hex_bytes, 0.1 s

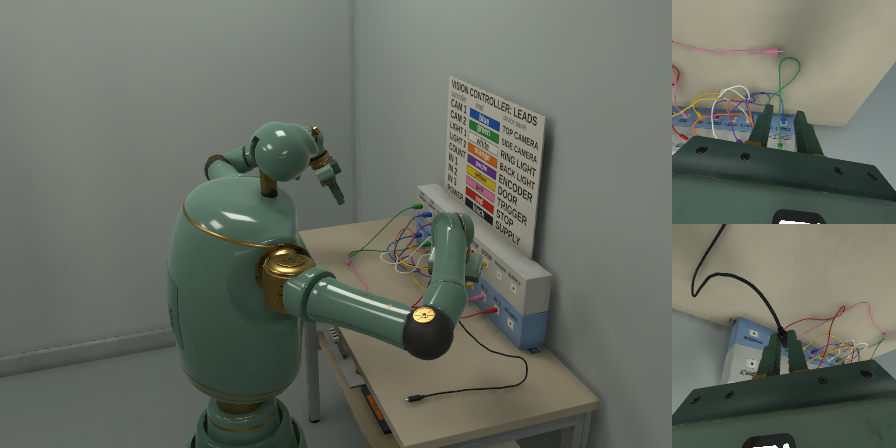R 256 770 1352, 16 90 40, -92 -1 38, 11. L -9 763 1925, 43 90 1, -5 1 100, 30. Base. Camera 1766, -1 40 91, 100 3 0

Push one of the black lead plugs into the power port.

7867D283F8C27EA988FFF800800800800800800B96800800800
